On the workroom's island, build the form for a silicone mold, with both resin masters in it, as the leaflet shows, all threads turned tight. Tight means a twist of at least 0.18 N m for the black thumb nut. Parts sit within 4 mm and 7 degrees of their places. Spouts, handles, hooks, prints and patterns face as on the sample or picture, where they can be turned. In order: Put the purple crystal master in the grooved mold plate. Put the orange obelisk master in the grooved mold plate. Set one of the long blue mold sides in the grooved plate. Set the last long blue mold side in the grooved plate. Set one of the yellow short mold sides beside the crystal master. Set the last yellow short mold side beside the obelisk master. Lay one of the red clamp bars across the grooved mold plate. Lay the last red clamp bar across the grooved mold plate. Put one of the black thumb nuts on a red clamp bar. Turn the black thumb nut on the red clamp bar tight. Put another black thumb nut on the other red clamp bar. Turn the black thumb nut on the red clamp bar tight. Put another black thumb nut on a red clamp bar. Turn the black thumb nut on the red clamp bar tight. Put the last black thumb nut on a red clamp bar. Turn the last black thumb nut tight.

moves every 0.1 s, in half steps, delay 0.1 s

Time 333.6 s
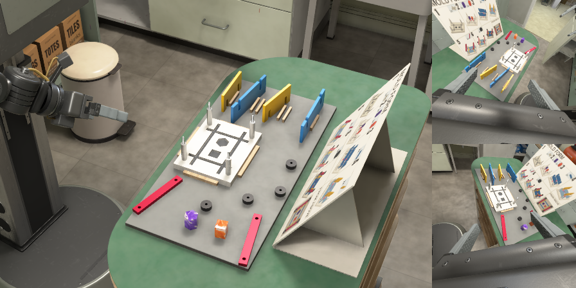C543 R443754539570562536569457442110e346730480 L523745646500559419400500500110e486727746

hold
B504500505
B516500519
L503502501 B530501538
R513504498 L511506499 B542502553
L513508501 B549503561
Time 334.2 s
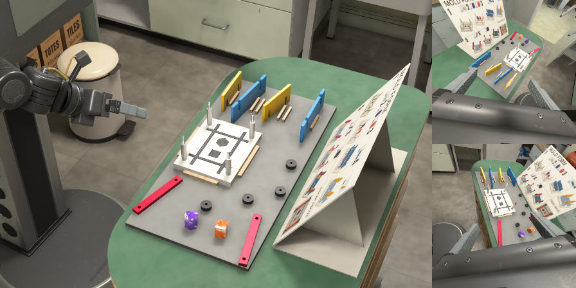C543 R457754540567561542573456447110e361730476 L528744654507559420400501492110e485727749

B550503560
B545502555
B536502543
L490494500 B523501528
hold
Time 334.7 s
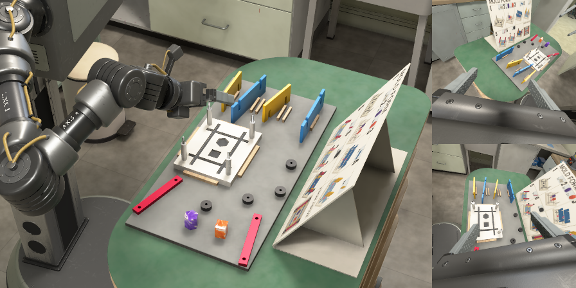C543 R498755551557562554582457463110e417730468 L545746676522559422404500473110e481727761

R491498498 L493496495
hold
L496496499
hold
hold
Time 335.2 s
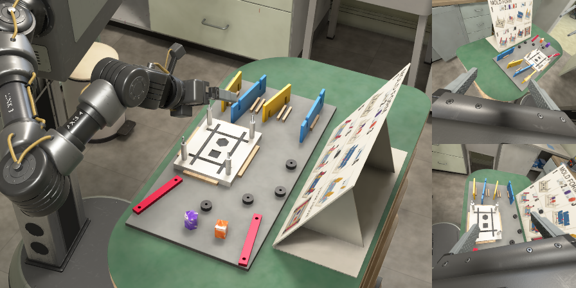C543 R497754550557562554582457463110e421730468 L544745675523559422404500472110e481727761

hold
hold
hold
hold
hold
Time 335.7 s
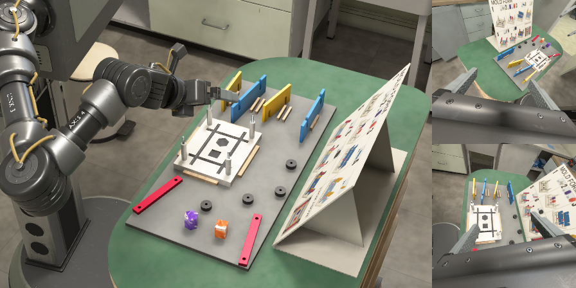C543 R497754551557562554582457463110e421730468 L544745676523559422404500472110e481727761

hold
R500502502500502502500
R497504505503504506500
R498508509506506511500
R499512514509510517500e517490503
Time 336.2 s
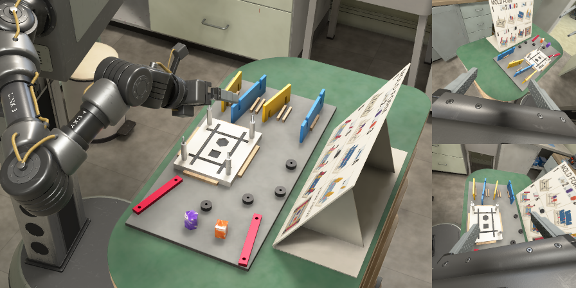C543 R497755551556563554583459461110e422730468 L544745676522559422404500472110e481727761

R497518519510514523500e526484507
R496520521511518528500e532482508
R492524524512522534500e539482511
R492528522513526536500e541478515
R491532520512530541500e544472516
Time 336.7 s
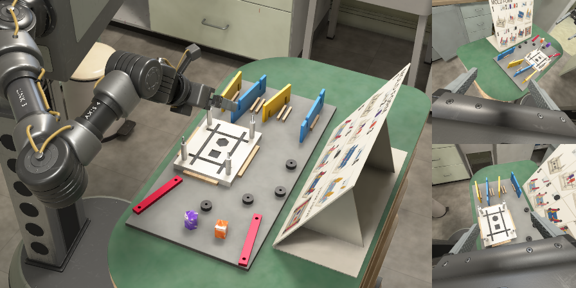C543 R496760556549570553582484446110e429726470 L545745676522559422404500472110e481727761

R489534516510534543500e546466520
R488534514506540544500e551462521
R487536506504544544500e549456523
R488534500500550543500e547450526 Le500500500
R488534490497554541500e546446528 Le500498500
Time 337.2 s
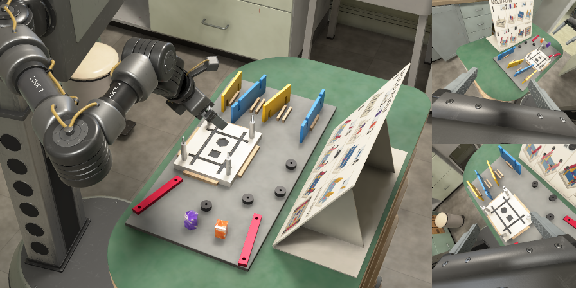C543 R494769560536582544559516421110e441718475 L545745676522559422404500472110e481727761

R486532480493558538500e544442528
R489528472490560532500e540442529
R489524463489562527500e534440532
R492520457486564523500e533436535
R492514449485564519500e527436536
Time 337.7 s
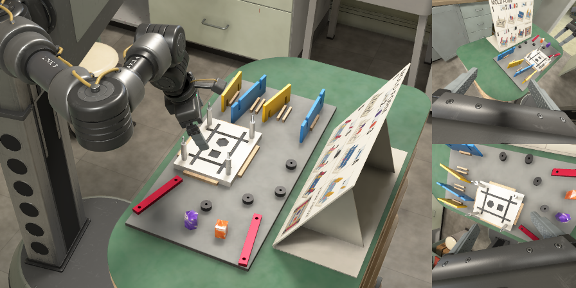C543 R491777553528594521506520402110e451704482 L545745676522559422404500472110e481727761

R496506444484562513500e523440536
R498502443483558507500e518444531
R498498443482556503500e516444530
R498494447484550499500e514452530
R499490451485544497500e509458525
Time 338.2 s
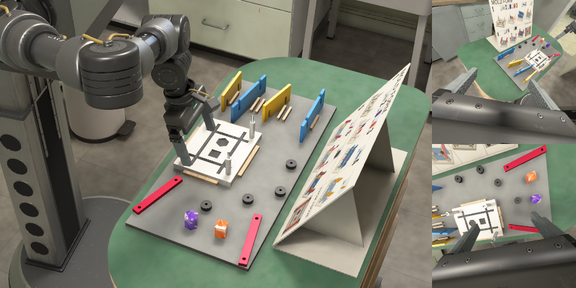C543 R490778539524597494454505411110e456689490 L545745676522559422404500472110e481727761

R498490458489536496500e504466520
R499490464491530496500e503474518
R499492474493522497500e503480514
R501494484496514499500e502486510
R501498492
